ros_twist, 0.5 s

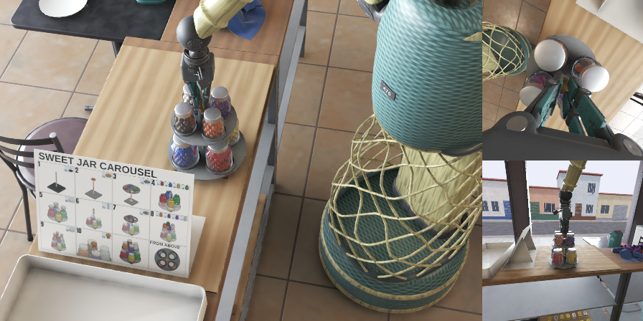R 644 -238 1060, 1 1 -100, 83 -56 0, 12. Base. Camera 1120 879 2388, -28 -53 -80, -87 50 -3

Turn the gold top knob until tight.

twist: {linear: {x: 0.000, y: 0.000, z: 0.008}, angular: {x: 0.00, y: -0.01, z: 1.47}}
gripper: {position: 0.012}
cmd_vel: {linear: {x: 0.000, y: 0.000}, angular: {z: 0.000}}
